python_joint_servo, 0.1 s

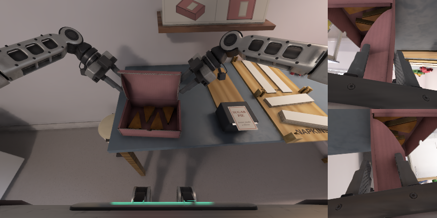R joints 83 41 -92 86 126 -60 -73, 477 -68 159, -12 69 -72, -97 -22 -6, 42. L joints 76 45 -81 74 125 -80 -89, 488 162 158, -20 -67 -71, 94 -34 6, 42. Torso joints 405. Base. Head 0 53. Camera 114 0 490, 60 0 -80, 0 -100 0
right.servo_j([1.442, 0.710, -1.608, 1.495, 2.193, -1.051, -1.266])
right.gripper.move(0.042)
left.servo_j([1.326, 0.790, -1.409, 1.287, 2.186, -1.390, -1.558])
left.gripper.move(0.042)
torso.move(0.405)
base.move(0.000, 0.000, 0.000)
head.move(-0.002, 0.926)

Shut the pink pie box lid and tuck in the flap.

right.servo_j([1.469, 0.733, -1.644, 1.606, 2.110, -0.979, -1.309])
left.servo_j([1.309, 0.847, -1.397, 1.423, 2.121, -1.318, -1.623])
torso.move(0.403)
